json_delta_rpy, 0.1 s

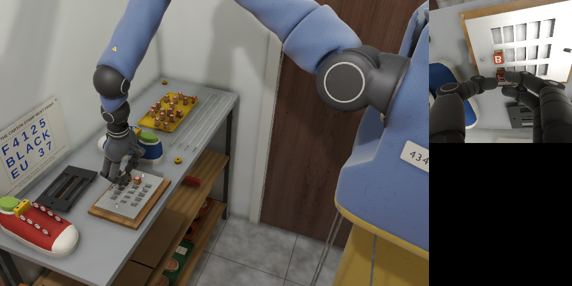R 309 -789 868, -7 -12 -99, 99 8 -8, 7, tips 0 -16 159, 15 15 160, -15 13 160. Base. Camera 856 -39 1670, -64 -47 -60, -61 80 2

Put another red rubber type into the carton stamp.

{"arm": {"grip": 0.03, "index": {"index_x": 0.0, "index_y": 1.3, "index_z": 0.7}}}
